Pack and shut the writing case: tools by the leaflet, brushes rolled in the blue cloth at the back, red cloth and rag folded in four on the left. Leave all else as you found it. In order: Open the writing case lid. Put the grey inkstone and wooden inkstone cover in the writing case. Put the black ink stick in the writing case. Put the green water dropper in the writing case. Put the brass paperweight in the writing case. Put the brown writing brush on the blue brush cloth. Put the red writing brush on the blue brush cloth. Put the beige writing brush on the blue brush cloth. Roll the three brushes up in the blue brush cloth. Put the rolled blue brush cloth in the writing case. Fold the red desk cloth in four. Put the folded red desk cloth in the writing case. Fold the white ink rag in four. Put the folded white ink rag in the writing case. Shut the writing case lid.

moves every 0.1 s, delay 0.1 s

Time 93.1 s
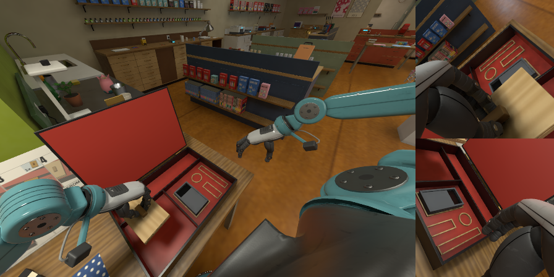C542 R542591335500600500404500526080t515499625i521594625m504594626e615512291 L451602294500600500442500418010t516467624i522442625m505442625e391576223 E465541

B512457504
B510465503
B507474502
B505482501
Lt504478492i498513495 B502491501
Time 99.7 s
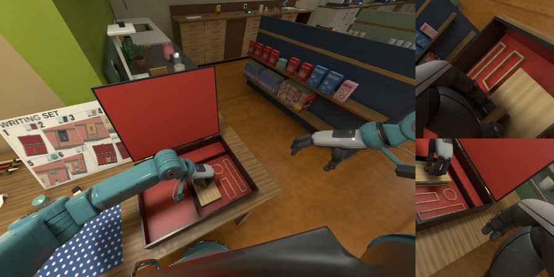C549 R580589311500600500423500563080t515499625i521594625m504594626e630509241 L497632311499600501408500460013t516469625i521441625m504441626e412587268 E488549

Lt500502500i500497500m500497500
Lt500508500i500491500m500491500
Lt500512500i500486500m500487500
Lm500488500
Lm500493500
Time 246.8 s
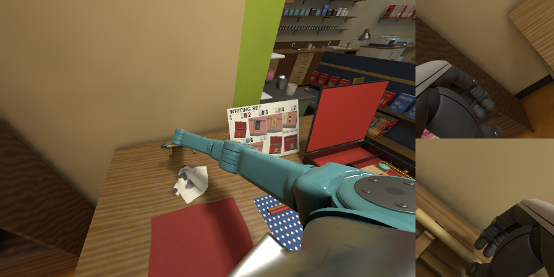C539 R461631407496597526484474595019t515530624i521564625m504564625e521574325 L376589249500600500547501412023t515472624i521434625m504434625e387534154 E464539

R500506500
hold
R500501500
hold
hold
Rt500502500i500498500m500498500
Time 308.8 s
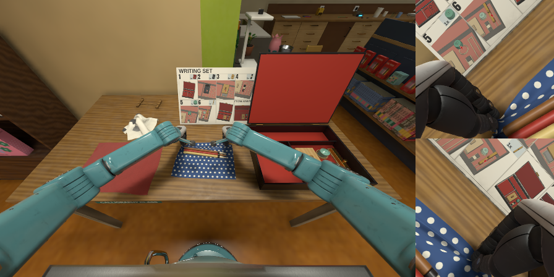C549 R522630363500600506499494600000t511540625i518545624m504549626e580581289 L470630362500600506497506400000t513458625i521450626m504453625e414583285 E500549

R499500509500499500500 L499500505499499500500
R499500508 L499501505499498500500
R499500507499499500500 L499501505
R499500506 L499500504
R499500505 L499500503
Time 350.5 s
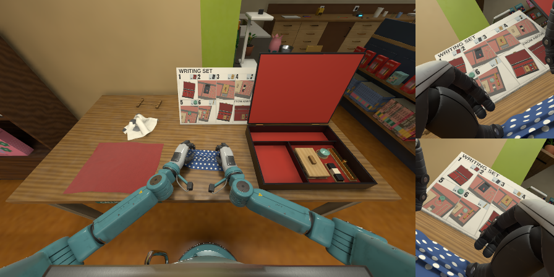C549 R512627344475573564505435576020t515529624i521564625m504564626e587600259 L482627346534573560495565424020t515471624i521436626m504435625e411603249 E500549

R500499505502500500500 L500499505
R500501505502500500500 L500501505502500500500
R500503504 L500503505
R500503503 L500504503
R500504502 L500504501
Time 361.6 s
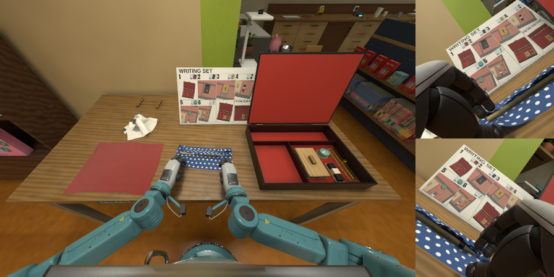C549 R515625322487580559506441581020t515529625i521564625m504564626e589603248 L474625325522580557495559419020t515471624i521436626m504435625e401600237 E500549

L497506502
L498507503502499501500
L498508504502499501500
L497508505502499501500
L497507507503499501500
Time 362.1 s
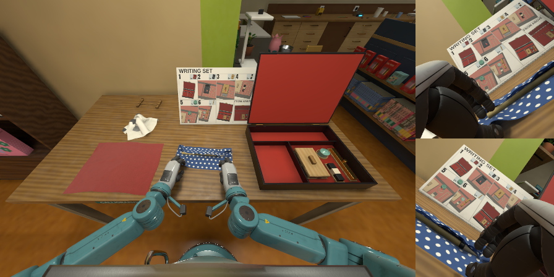C549 R515625322487580559506441581020t515529625i521564625m504564626e589603248 L473629326520578559494561421020t515471624i521436626m504435625e402601236 E500549

L498505508
L498503509502500500500
L498502510502500500500
L499501510
L500500510
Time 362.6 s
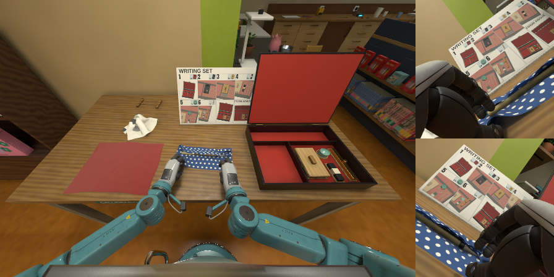C549 R515625322487580559506441581020t515529625i521564625m504564626e589603248 L471631331519576562494564423020t515471624i521436626m504435625e404602236 E500549

L500500510
L500500509
L500500507
L500500505
hold
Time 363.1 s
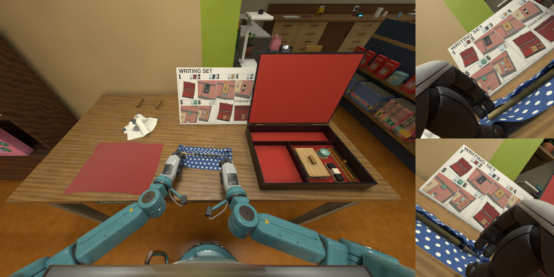C549 R515625322487580559506441581020t515529625i521564625m504564626e589603248 L471631336519576562494564423020t515471624i521436626m504435625e405602240 E500549

hold
hold
L500499500t500495500i500505500m500505500
L500498501500500499500
L499496501t500495500i500506500m500505500
L499495501500501499500t500495500i500506500m500505500
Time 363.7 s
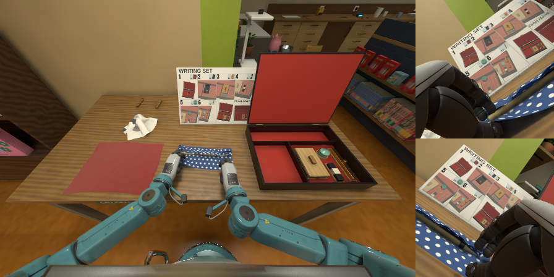C549 R515625322487580559506441581020t515529625i521564625m504564626e589603248 L471631336519576562495564423012t515467625i521440626m504440625e405602240 E500549

L499494502500501499500t500495500i500506500m500505500
L500495502500501499500t500495500i500506500m500505500e495496505
L500496502500501499500t500495500i500506500m500506500
L499497501t500495500i500507499m500506500
Lt500494500m500506500
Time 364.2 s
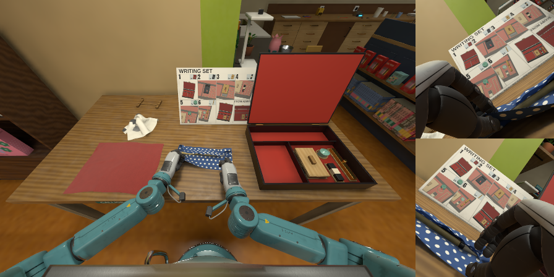C549 R515625322487580559506441581020t515529625i521564625m504564626e589603248 L471628337522576562495564423000t515461625i521447626m504447626e403601242 E500549

Lt500493499i500506498m500505499
Lt501494498m500501499
Lt501490496i499507497m500503498
Lt502485495i499509496m501503498
Lt502485495
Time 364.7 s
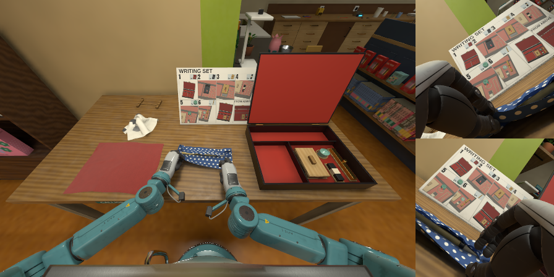C549 R515625322487580559506441581020t515529625i521564625m504564626e589603248 L471628337522576562495564423000t514462626i521451625m504452625e403601242 E500549

hold
hold
hold
hold
hold
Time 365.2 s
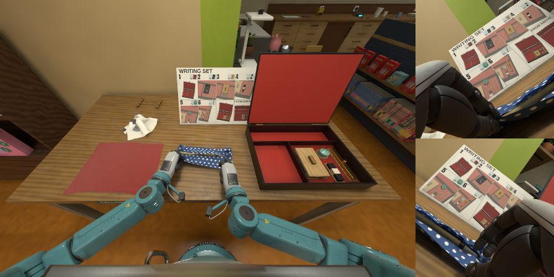C549 R515625322487580559506441581020t515529625i521564625m504564626e589603248 L471628337522576562495564423000t513462625i522453624m505452625e403601242 E500549

hold
L500499501500501499500
L500497502499501499500
L499496503499501498500
L499495504499502498500
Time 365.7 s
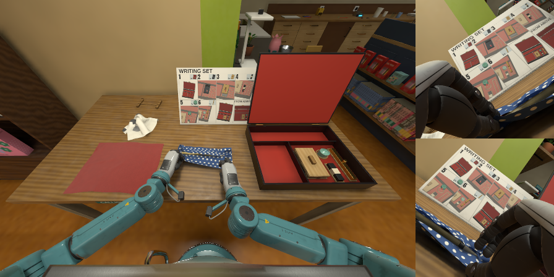C549 R515625322487580559506441581020t515529625i521564625m504564626e589603248 L471627338523576561495564423000t513462625i522453624m505452625e403600243 E500549

L498495505498502498500
L499495504498502498500
L499497503499502498500
L499498502499501499500
L499499502
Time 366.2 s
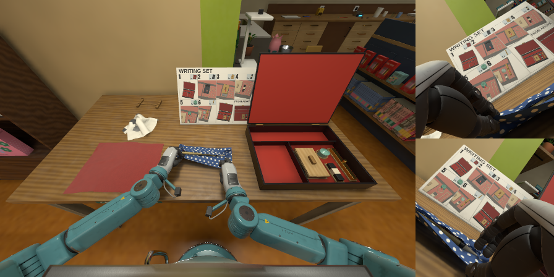C549 R515625322487580559506441581020t515529625i521564625m504564626e589603248 L470625340528576558494562422000t513462625i522453624m505452625e400598245 E500549

hold
hold
hold
hold
hold
hold
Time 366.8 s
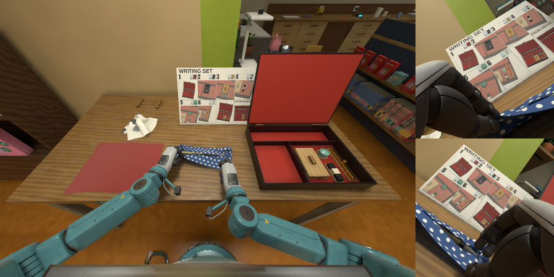C549 R515625322487580559506441581020t515529625i521564625m504564626e589603248 L470625340528577558494561421000t513462625i522453624m505452625e400598246 E500549

hold
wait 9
R498502500
R495503500501499501500
R493504501
R492505502501499502500
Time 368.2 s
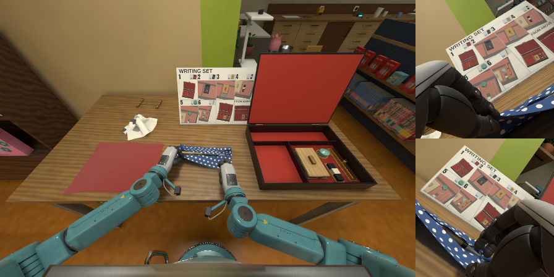C549 R513626322486579560506440580020t515529625i521564625m504564626e588603248 L470625340528577558494561421000t513462625i522453624m505452625e400598246 E500549

R491506503502499502500e495501505
R491506504502498502500e496500505
R492505505502498502500
R492505506502498502500
R493505508
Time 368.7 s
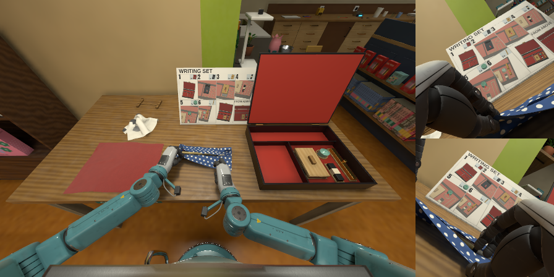C549 R509629325482576562506438578020t515529625i521564625m504564626e585604250 L470625340528577558494561421000t513462625i522453624m505452625e400598246 E500549

R495505509502499501500
R496504510
R497503511501500500500
R498501512
R500501512
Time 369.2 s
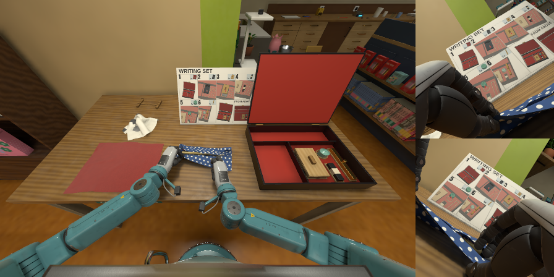C549 R506631330480575564506436577020t515529625i521564625m504564626e582604252 L470625340528577558494561421000t513462625i522453624m505452625e400598246 E500549

R503500511
R505499510
R508499507
R511499503501501499500
R512498501e510496501
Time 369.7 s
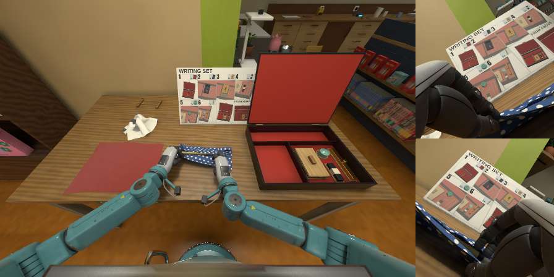C549 R509631335481575564506436577020t515529625i521564625m504564626e583604255 L470625340528577558494561421000t513462625i522453624m505452625e400598246 E500549

R511497501500501499500
R511496501
R511495500
R510496499500501499500
R508495498
